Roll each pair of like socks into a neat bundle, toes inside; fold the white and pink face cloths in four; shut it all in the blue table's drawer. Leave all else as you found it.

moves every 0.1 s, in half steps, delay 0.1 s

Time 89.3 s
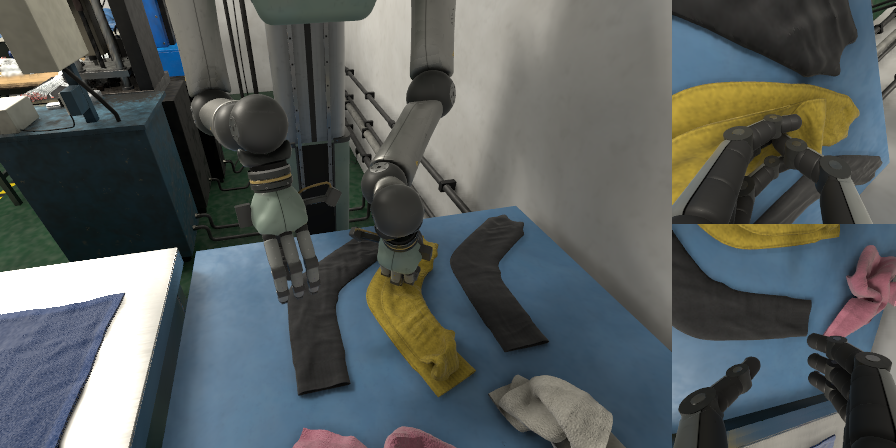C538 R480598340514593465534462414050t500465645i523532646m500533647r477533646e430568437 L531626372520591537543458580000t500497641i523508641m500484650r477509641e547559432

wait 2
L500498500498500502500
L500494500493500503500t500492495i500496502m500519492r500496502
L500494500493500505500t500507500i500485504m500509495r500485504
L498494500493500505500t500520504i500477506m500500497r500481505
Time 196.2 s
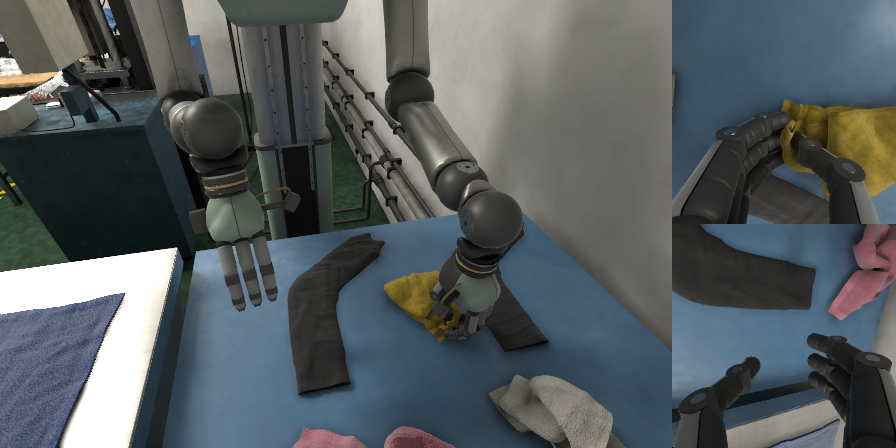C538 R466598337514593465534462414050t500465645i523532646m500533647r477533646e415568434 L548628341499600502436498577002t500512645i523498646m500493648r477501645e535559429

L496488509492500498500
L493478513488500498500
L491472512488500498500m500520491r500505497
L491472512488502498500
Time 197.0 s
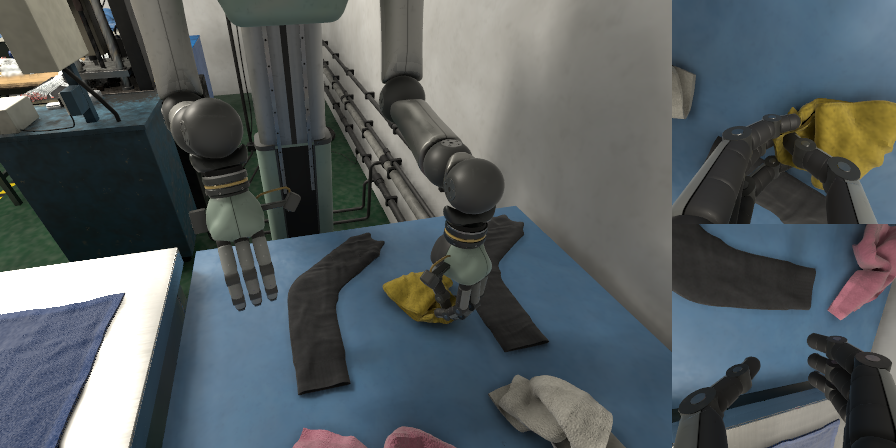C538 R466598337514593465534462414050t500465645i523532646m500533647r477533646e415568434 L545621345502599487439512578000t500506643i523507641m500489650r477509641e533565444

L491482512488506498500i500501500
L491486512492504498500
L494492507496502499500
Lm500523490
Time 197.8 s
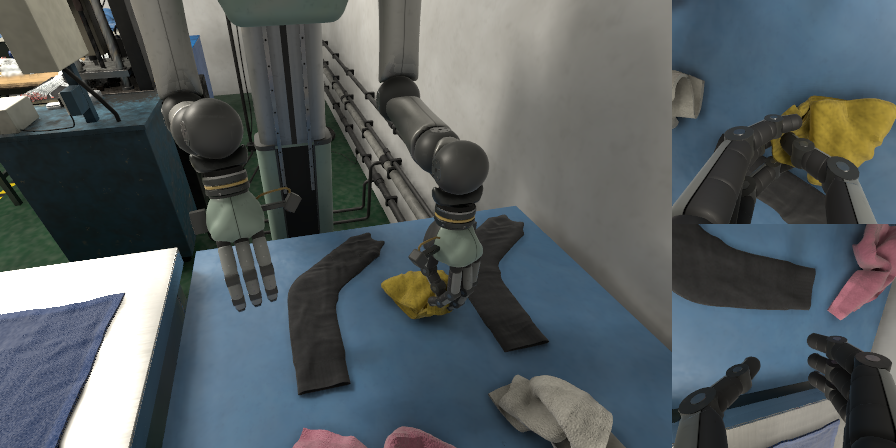C538 R466598337514593465534462414050t500465645i523532646m500533647r477533646e415568434 L543618347503598480442518579000t500505642i523508641m500488650r477510641e532566449

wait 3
L500498502
L499498506498500500500
L493498513491504496500
L489498522483508494500
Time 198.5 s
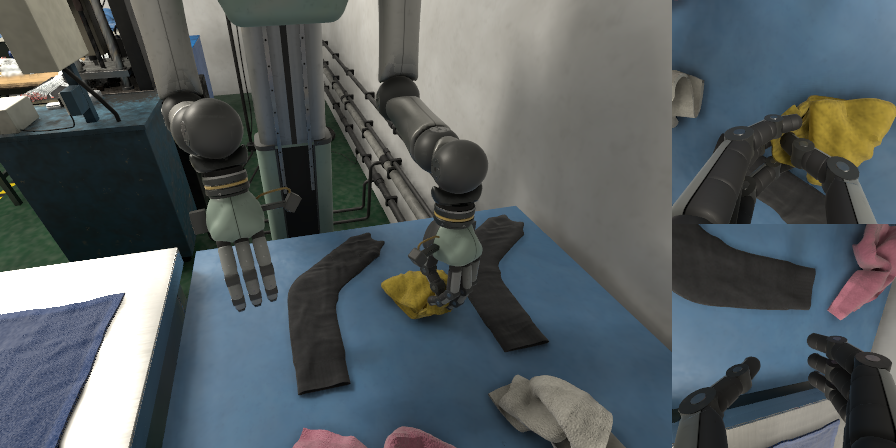C538 R466598337514593465534462414050t500465645i523532646m500533647r477533646e415568434 L543618347504597477443521579000t500505642i523508641m500488650r477510641e533567452

L486500526478508495500
L486500526479508493500
L487500524479508493500
L489502522481508494500e504502556
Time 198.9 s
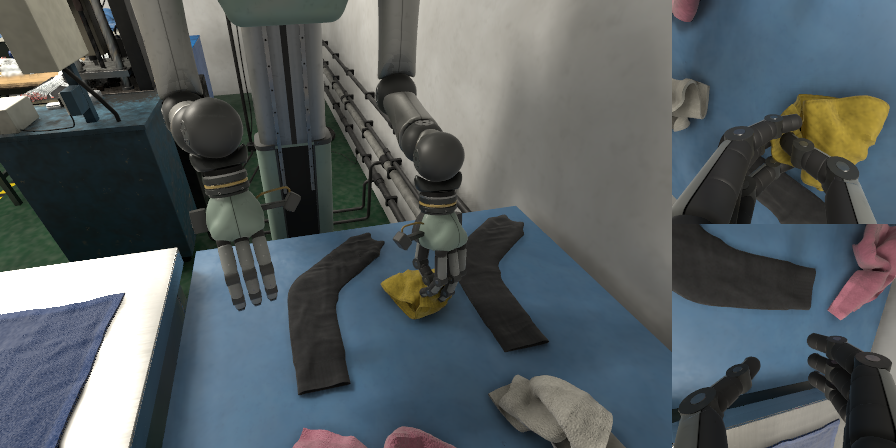C538 R466598337514593465534462414050t500465645i523532646m500533647r477533646e415568434 L540618352507592462449536578000t500505642i523508641m500488650r477510641e534568465

L489504522479508492500e509498555
L487504522479508492500e517496555
L489504522479508492500
L489504522479508493500
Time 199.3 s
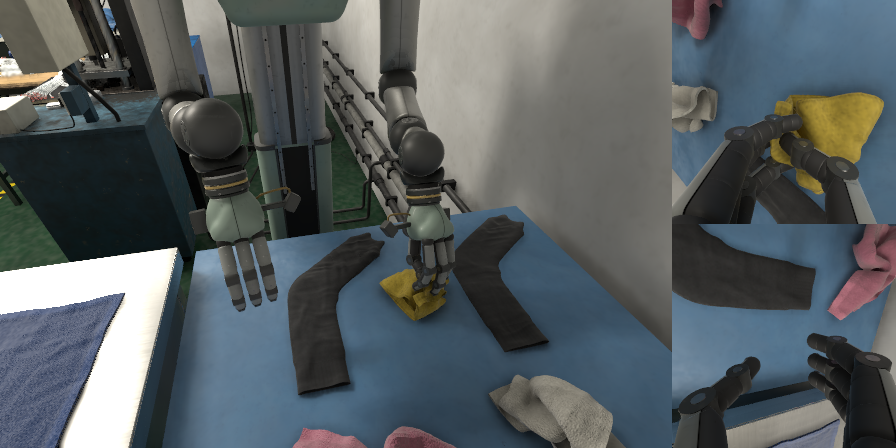C538 R466598337514593465534462414050t500465645i523532646m500533647r477533646e415568434 L538619356509585448456551574000t500504642i523508641m500488650r477510641e537567477

L489504522477506493500
L490504520477506493500
L492506521477504491500
L494506517481504492500
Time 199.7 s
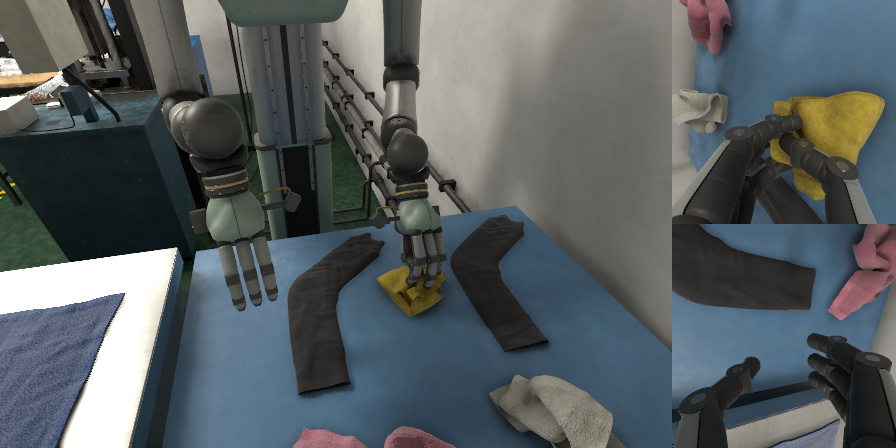C538 R466598337514593465534462414050t500465645i523532646m500533647r477533646e415568434 L536620360511574434463565566000t500504642i523508641m500488650r477510641e540565488

L496502511
L499500506496500499500t500484491
hold
hold
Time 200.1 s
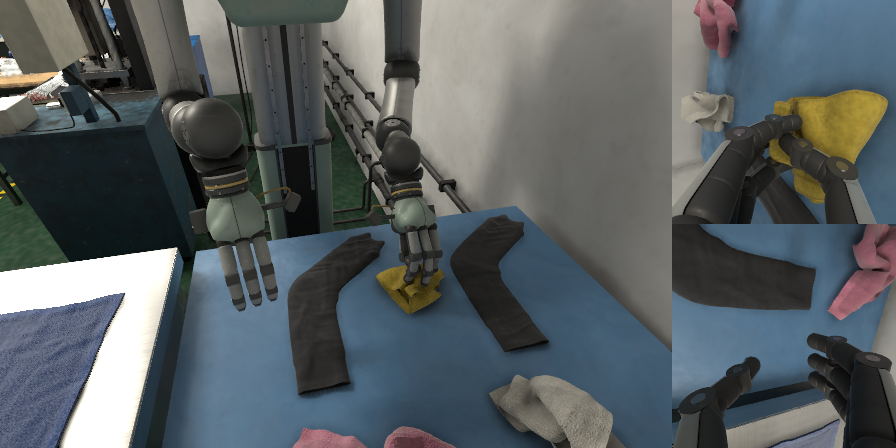C538 R466598337514593465534462414050t500465645i523532646m500533647r477533646e415568434 L536620362512571430464569564000t500503642i523508641m500488650r477510641e541565490

Li500501500m500525489r500502500
hold
L500498500
L500500500
L500500500
hold
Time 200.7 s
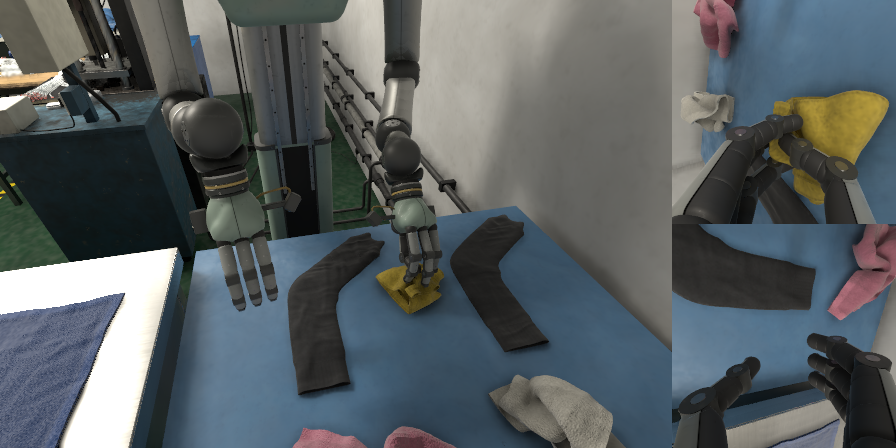C538 R466598337514593465534462414050t500465645i523532646m500533647r477533646e415568434 L536620361512571430464568564000t500503642i523509641m500488650r477511641e541565490

hold
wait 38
L498498502514500503500
L498498500527500506500
L498496498534500505500
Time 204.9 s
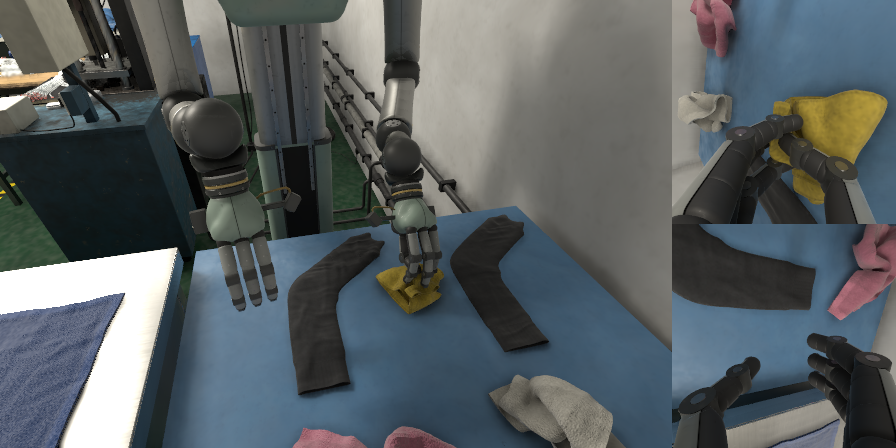C538 R466598337514593465534462414050t500465645i523532646m500533647r477533646e415568434 L536620361511576435463564568000t500503642i523509641m500488650r477511641e540566487

L500498500534500505500
L500498502534500505500
L500498502536500505500
L498496502535500507500
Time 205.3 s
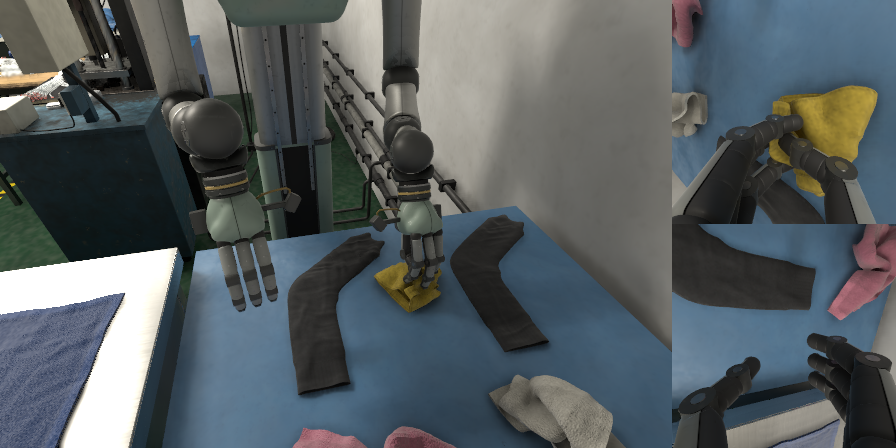C538 R466598337514593465534462414050t500465645i523532646m500533647r477533646e415568434 L536621362508590456461543582000t500503642i523509641m500488650r477511641e537568476

L498496502533500507500
L498498500534500505500
L500500500532500505500
L500498500522500505500
